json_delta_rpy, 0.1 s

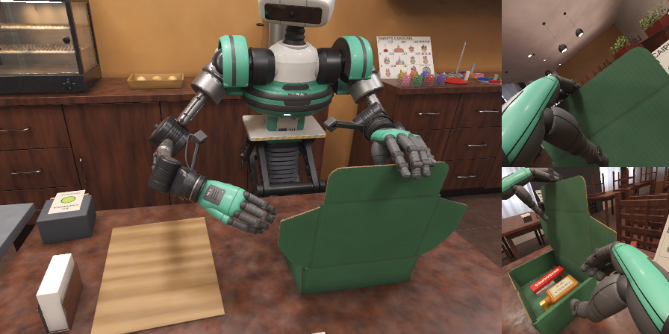R 547 -204 930, -21 76 -62, 86 44 25, 46, tips 15 17 124, 21 78 126, 4 78 125, -13 78 122, -27 80 109. L 656 26 1040, 72 -12 -69, -68 13 -73, 96, tips 15 13 123, 21 -106 124, 4 -106 126, -13 -107 122, -28 -104 102. Base. Camera 1144 -342 1331, -88 17 -44, 18 98 2

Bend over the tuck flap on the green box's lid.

{"right": {"position": {"x": 6.8, "y": -8.0, "z": 4.0}, "rotation": {"roll": 3.2, "pitch": 3.8, "yaw": -4.8}, "grip": 0.40, "thumb": {"thumb_x": 0.0, "thumb_y": 6.0, "thumb_z": -1.0}, "index": {"index_x": 0.0, "index_y": -3.4, "index_z": -1.0}, "middle": {"middle_x": 0.0, "middle_y": -1.1, "middle_z": -1.0}, "little": {"little_x": 0.0, "little_y": -1.6, "little_z": 0.0}}}
